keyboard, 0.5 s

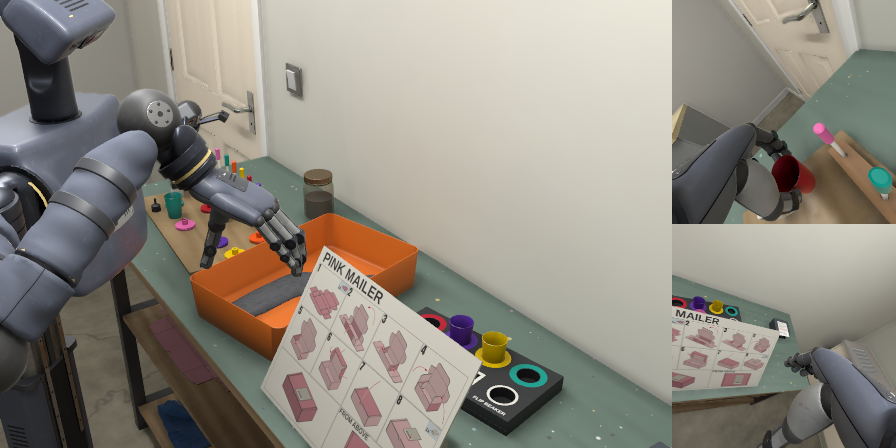R -117 462 834, 0 100 0, 100 0 -1, 96, tips 15 -12 123, 21 106 124, 4 106 125, -13 107 122, -28 104 102. L -436 807 2033, 0 100 0, 35 0 -94, 41, tips 15 -18 124, 24 -73 125, 6 -74 125, -10 -42 56, -22 -41 52. Base. Camera 1783, -1 44 90, 100 2 0

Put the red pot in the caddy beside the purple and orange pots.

L> d37 r96 s42 e9 x15
